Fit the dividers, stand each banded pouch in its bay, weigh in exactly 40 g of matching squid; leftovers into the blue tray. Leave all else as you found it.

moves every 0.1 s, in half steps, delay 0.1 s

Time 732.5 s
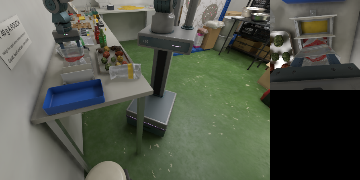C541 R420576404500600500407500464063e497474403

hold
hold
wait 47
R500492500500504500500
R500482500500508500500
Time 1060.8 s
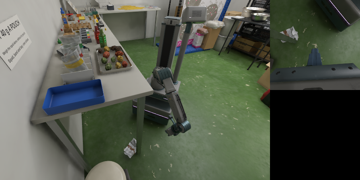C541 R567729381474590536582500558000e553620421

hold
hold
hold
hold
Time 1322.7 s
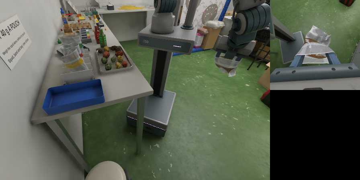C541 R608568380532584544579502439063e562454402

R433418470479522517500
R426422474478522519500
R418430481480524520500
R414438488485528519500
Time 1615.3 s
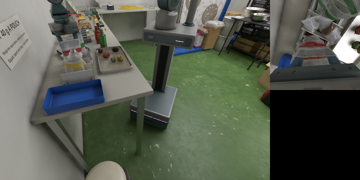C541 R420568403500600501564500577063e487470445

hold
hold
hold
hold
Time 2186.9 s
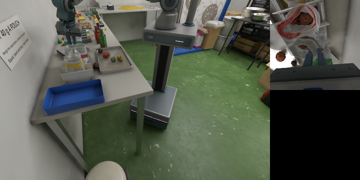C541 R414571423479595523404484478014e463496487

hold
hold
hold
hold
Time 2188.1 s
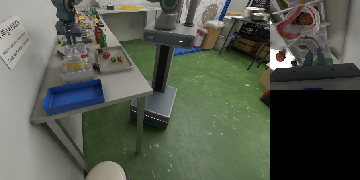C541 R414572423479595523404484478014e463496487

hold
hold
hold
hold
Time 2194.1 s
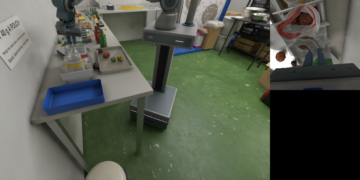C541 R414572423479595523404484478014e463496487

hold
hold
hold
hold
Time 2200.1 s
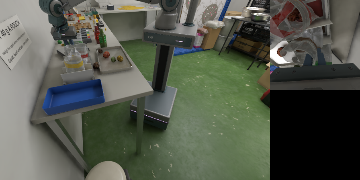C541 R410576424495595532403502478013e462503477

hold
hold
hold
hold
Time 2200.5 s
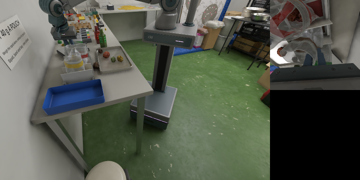C541 R410576424495595532403502478013e462503477

hold
hold
hold
hold
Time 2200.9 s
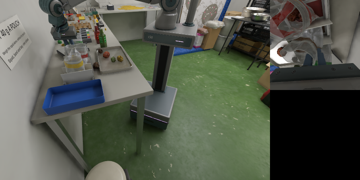C541 R410576424495595532403502478013e462503477

hold
hold
hold
hold
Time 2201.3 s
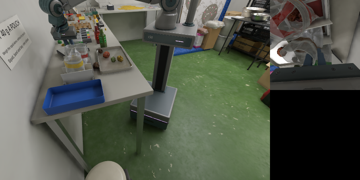C541 R410576424495595532403502478013e462503477

hold
hold
hold
hold
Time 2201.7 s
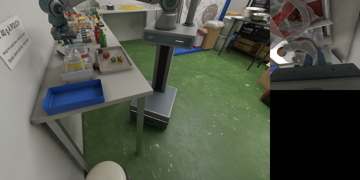C541 R410576424495595532403502478013e462503477

hold
hold
hold
hold
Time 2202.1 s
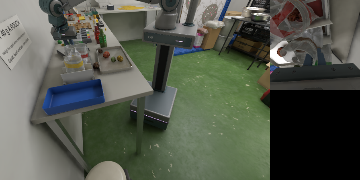C541 R410576424495595532403502478013e462503477

hold
hold
hold
hold
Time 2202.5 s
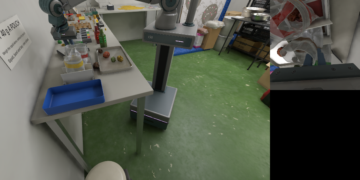C541 R410576424495595532403502478013e462503477

hold
hold
hold
hold
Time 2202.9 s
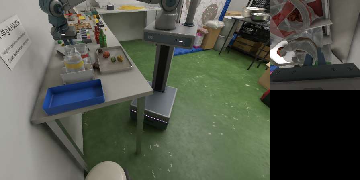C541 R410576424495595532403502478013e462503477

hold
R500496500502500495500
R500494500503500492500
R500492500502500490500
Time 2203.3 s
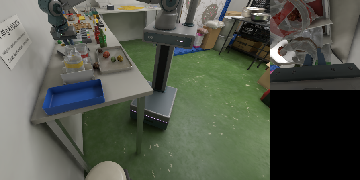C541 R410575424497594533403504478013e462504476

R503492501502500490500
R502490499504500489500
R502490499505500491500
hold
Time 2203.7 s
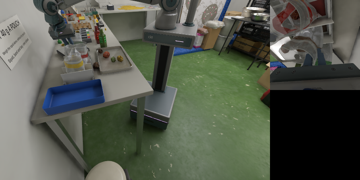C541 R410573424503594535403511478013e463505473

hold
hold
hold
hold
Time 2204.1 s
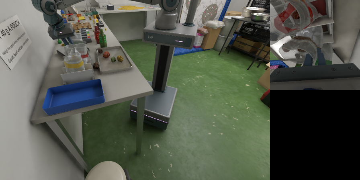C541 R411573424504593535403513478013e463505471

hold
hold
hold
hold
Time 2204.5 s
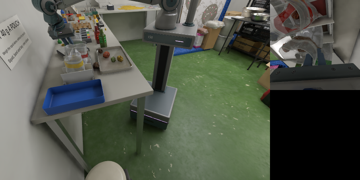C541 R411573424504593535403513478013e463505471

hold
hold
hold
hold
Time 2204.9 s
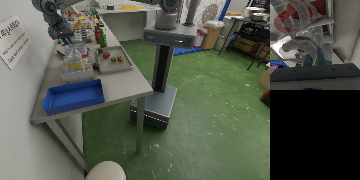C541 R411573424504593535403513478013e463505471

hold
hold
hold
hold
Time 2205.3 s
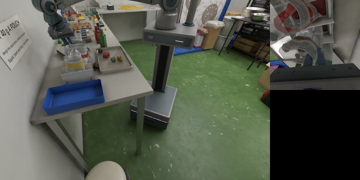C541 R411573424504593535403513478013e463505471

hold
hold
hold
hold
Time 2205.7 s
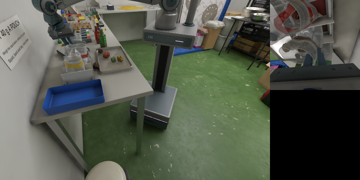C541 R411573424504593535403513478013e463505471

hold
hold
hold
hold
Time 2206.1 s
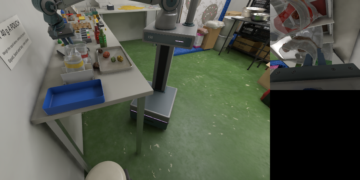C541 R411573424504593535403513478013e463505471

hold
hold
hold
hold
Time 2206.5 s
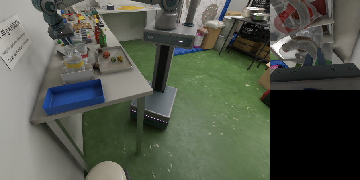C541 R411573424504593535403513478013e463505471

hold
hold
hold
hold
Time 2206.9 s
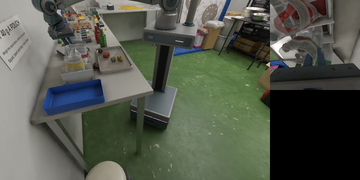C541 R411573424504593535403513478013e463505471

hold
hold
hold
hold
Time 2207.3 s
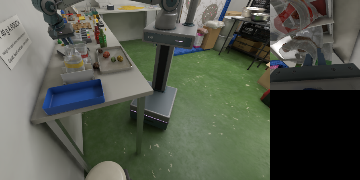C541 R411573424504593535403513478013e463505471

hold
hold
hold
hold
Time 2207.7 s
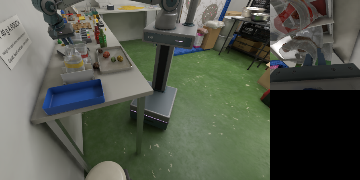C541 R411573424504593535403513478013e463505471

hold
hold
hold
hold
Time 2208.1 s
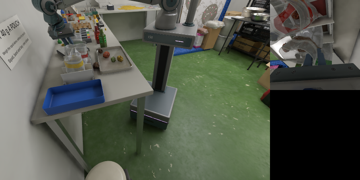C541 R411573424504593535403513478013e463505471

hold
hold
hold
hold
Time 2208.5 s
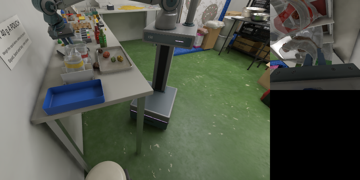C541 R411573424504593535403513478013e463505471

hold
hold
hold
hold
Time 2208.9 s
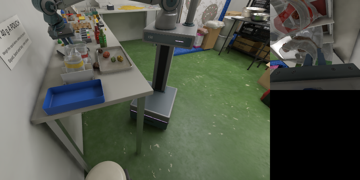C541 R411573424504593535403513478013e463505471

hold
hold
hold
hold
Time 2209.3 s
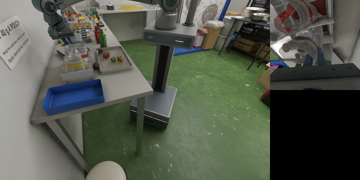C541 R411573424504593535403513478013e463505471

hold
hold
hold
hold
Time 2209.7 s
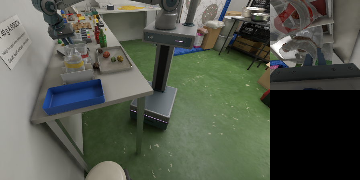C541 R411573424504593535403513478013e463505471

hold
hold
hold
hold
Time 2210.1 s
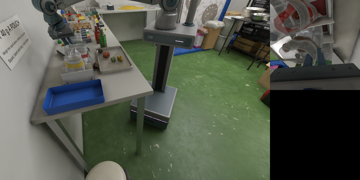C541 R411573424504593535403513478013e463505471

hold
hold
hold
hold
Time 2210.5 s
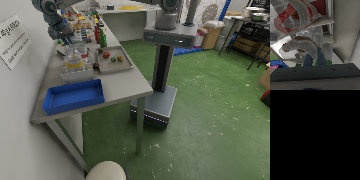C541 R411573424504593535403513478013e463505471

hold
hold
hold
hold
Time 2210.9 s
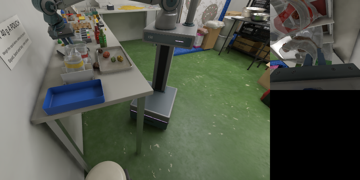C541 R411573424504593535403513478013e463505471

hold
hold
hold
hold
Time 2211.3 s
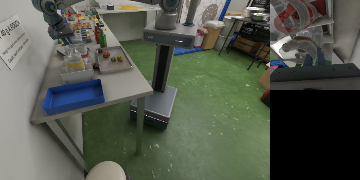C541 R411573424504593535403513478013e463505471

hold
hold
hold
hold
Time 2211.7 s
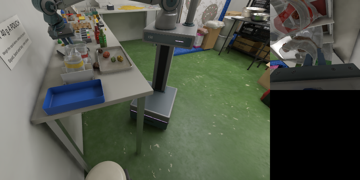C541 R411573424504593535403513478013e463505471

hold
hold
hold
hold
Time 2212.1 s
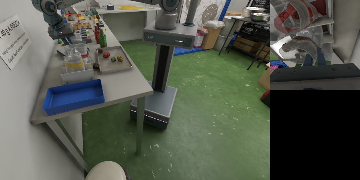C541 R411573424504593535403513478013e463505471

hold
hold
hold
hold
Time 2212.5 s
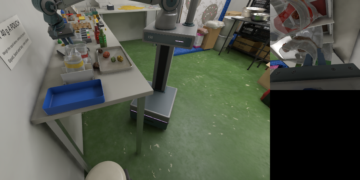C541 R411573424504593535403513478013e463505471

hold
hold
hold
hold
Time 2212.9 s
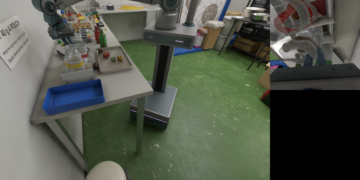C541 R411573424504593535403513478013e463505471

hold
R503504501501500497500
R505510502
R507512501501500497500
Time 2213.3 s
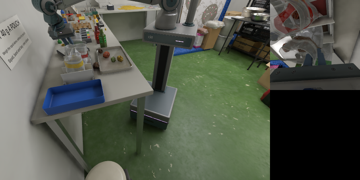C541 R411573424505593536403514478013e463505471

R506512499
R506508499498502501500
R508506499495502504500
R507502501494500507500
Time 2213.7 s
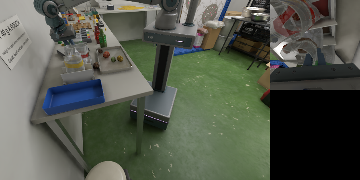C541 R412576424505593535403514479013e463507471

R507502501494500507507
R504502498494500507500
R500500496494500507515
R495500498
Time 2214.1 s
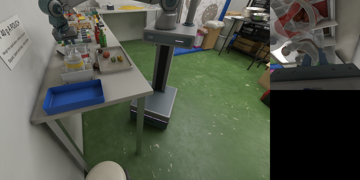C541 R413576424500595531403508478030e462504476

R492500497498500501512
R489502496497500499500
R491500495497500499510
R489500496496502502500
